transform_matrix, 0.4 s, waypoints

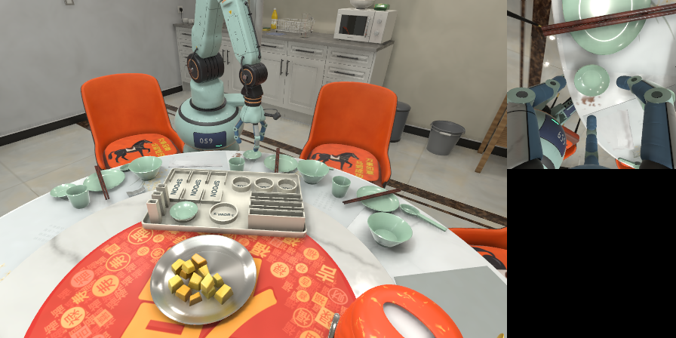R 238 162 75, 0 0 -100, 62 -79 0, 84, tips 0 -51 146, 43 25 147, -43 25 146. Base. Camera 1200 28 569, -83 12 -54, 13 99 2
matrix: 0.788 0.615 0.002 0.238 0.615 -0.788 0.000 0.162 0.002 0.002 -1.000 0.075; gripper: 0.084; thumb: 0.000 -0.051 0.146; index: 0.043 0.025 0.147; middle: -0.043 0.025 0.146
base: 0.000 0.000 0.000

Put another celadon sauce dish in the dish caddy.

matrix: 0.788 0.616 0.002 0.241 0.616 -0.788 0.007 0.165 0.006 -0.005 -1.000 0.017; gripper: 0.085; thumb: 0.000 -0.050 0.146
